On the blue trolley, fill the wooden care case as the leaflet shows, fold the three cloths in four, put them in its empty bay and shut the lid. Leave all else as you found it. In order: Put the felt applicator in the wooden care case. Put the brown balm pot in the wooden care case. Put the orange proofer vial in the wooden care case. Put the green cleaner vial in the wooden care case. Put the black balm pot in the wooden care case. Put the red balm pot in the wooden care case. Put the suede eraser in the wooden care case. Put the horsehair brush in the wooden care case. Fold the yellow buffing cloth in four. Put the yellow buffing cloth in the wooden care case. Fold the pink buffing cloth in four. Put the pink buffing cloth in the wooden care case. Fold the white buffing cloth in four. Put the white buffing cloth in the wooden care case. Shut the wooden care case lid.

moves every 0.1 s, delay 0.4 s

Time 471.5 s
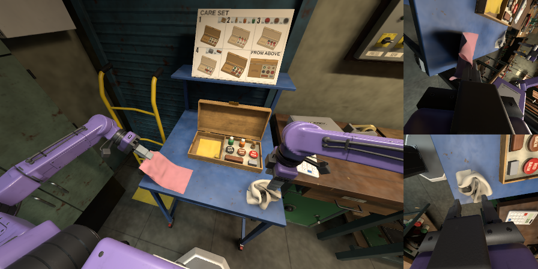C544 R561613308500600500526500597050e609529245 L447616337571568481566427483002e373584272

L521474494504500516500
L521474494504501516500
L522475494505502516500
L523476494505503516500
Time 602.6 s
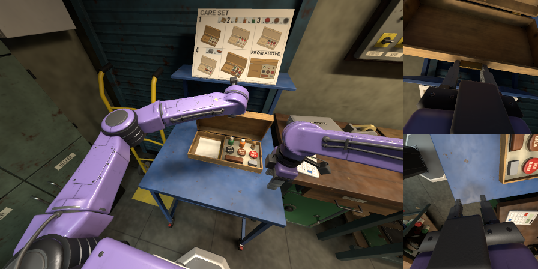C544 R561613308500600500526500597044e608528245 L536589383520562576403500526050e444563322

L496506484503500499500
L497505488502500499500
hold
L499501496
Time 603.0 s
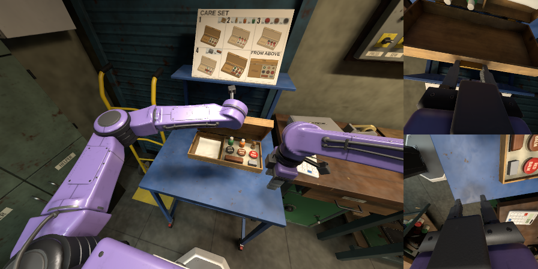C544 R561613308500600500526500597044e608528245 L534591376521556580403500526050e439563322

hold
L500500499
hold
hold
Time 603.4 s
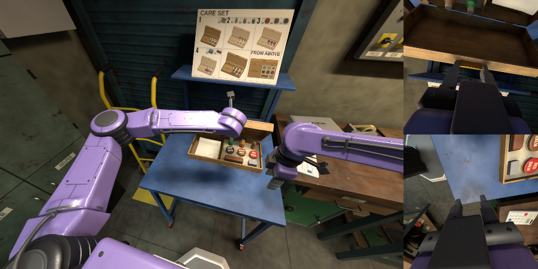C544 R561613308500600500526500597044e608528245 L533592373522554581403500526050e437563322

L499501498500500500500e499505501
L499502495501500500500
L498504491502500500500
L497507487503500499500
L496509483504500499500
L495512480505501499500
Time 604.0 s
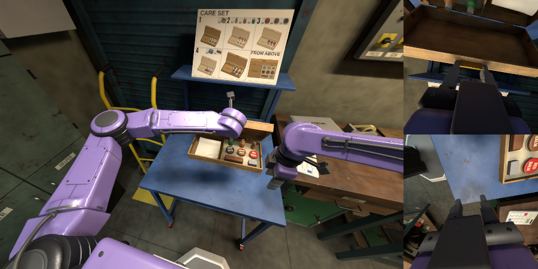C544 R561614308500600500526500597044e608528245 L533593372522554581403500526050e437565322

L495514479505501499500
L494516478505501499500e496508500
L494517479506500499500e497511501
L495518479506500498500e499513501
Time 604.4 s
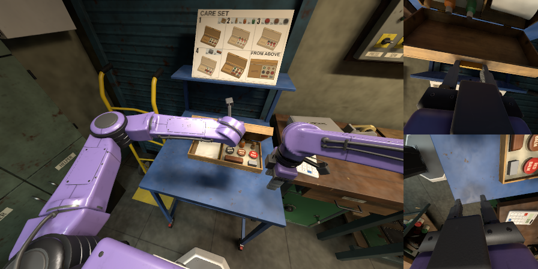C544 R561614308500600500526500597044e608528245 L532596367522549584403500526050e435566322

L495519480506500498500
L495521481506500498500
L496522482506501499500
L496523483506501499500
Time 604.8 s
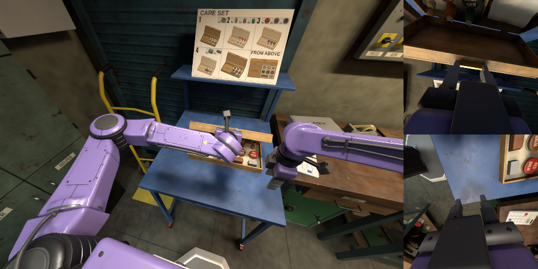C544 R561613308500600500526500597044e608528245 L530601360523542588403500526050e434568323

L496523484506501499500e503517501
L497524486506500499500
L497525487506500498500
L497525488506500498500
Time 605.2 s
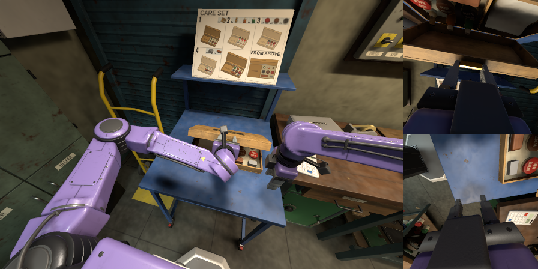C544 R561613308500600500526500597044e608528245 L528608354524535591403500526050e434572323

L498525489506500498500
L498524491506501499500e505518499
L498524492505501499500e505520498
L499523493505500499500
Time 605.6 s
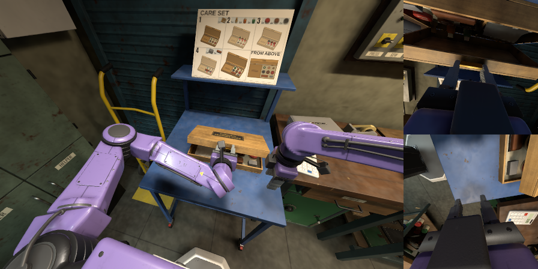C544 R561613308500600500526500597044e608528245 L527616349525528593403500526050e436578323

L499521495505500499500
L499519496504500499500
L499516497504500499500
L500514497e507503500
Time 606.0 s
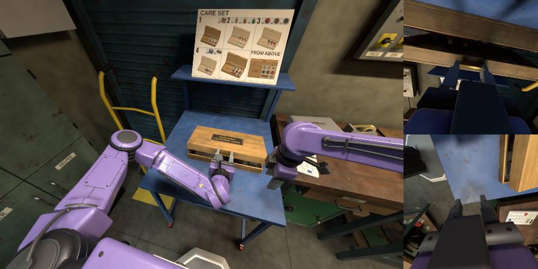C544 R561613308500600500526500597044e608528245 L526624347525521595403500526050e438585323

L500511498502500499500e507498501
L500508499e508495501
L500506499501501500500e507493501
L500505499e505493501
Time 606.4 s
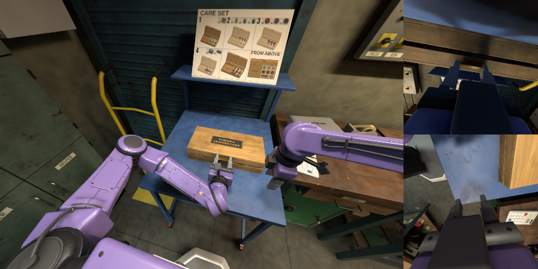C544 R561613308500600500526500597044e608528245 L526630345525515596403500526050e440589322

Le504497500
hold
hold
L500504499499500501510
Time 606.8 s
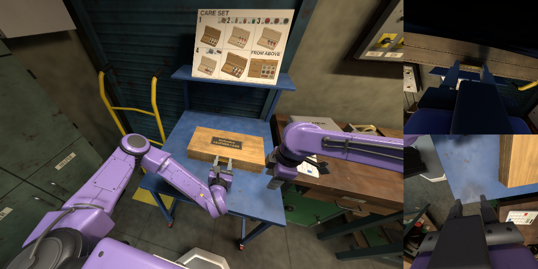C544 R561613308500600500526500597044e608528245 L526631346525513596403500526050e443587323

L500502499499500501518
L500501499
L500496498499500500500
L498496493498500500500
L496495486496500501504
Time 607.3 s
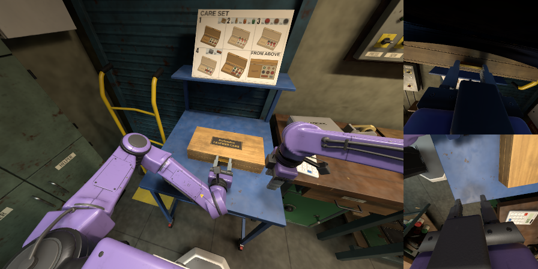C544 R561613308500600500526500597044e608528245 L526632345525513596403500526064e443587323

L494492480492501502500
L492488477488500503500
L490483478484500504500
L490479481482500505500
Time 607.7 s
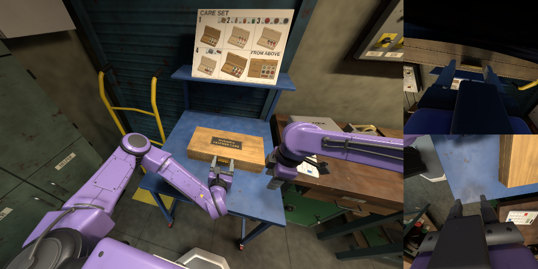C544 R561613308500600500526500597044e608528245 L525631344525514596403500526072e442587323

L490477484480500506500e483484500
L491476486480500506500e483484500
L491475486479500506500e486482499
L491475486480500505500e487482499
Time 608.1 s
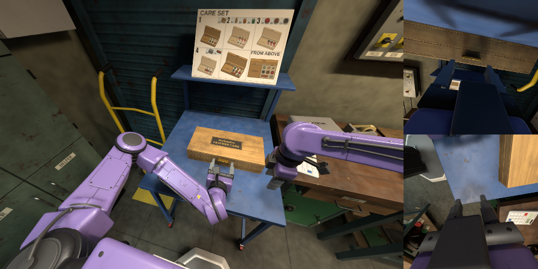C544 R561613308500600500526500597044e608528245 L523627337525529592403500526072e438583323

L492478488483500504500
L494484490486500503500
L496490495
hold
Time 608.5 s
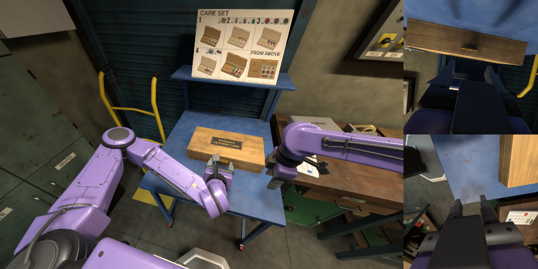C544 R561613308500600500526500597044e608528245 L519618332522551583403500526072e432577323

hold
hold
hold
hold
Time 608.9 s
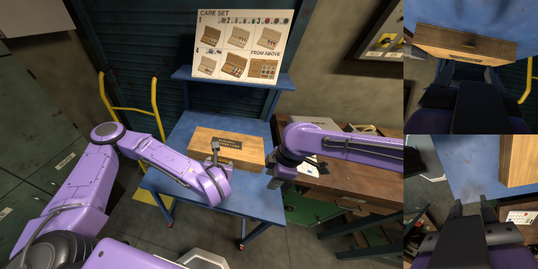C544 R561613308500600500526500597044e608528245 L518613329520564574403500526072e430574322

hold
hold
hold
hold
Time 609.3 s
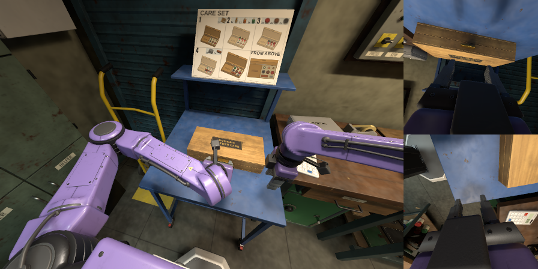C544 R561613308500600500526500597044e608528245 L517613329520564574403500526072e430574322

hold
hold
hold
hold
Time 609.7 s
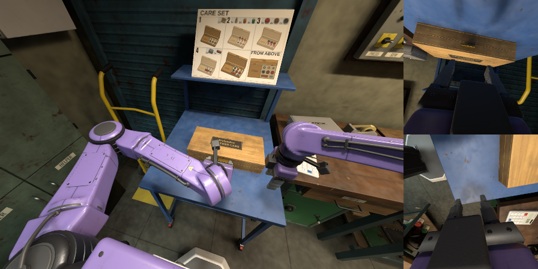C544 R561613308500600500526500597044e608528245 L517613329520564574403500526072e430574322

done
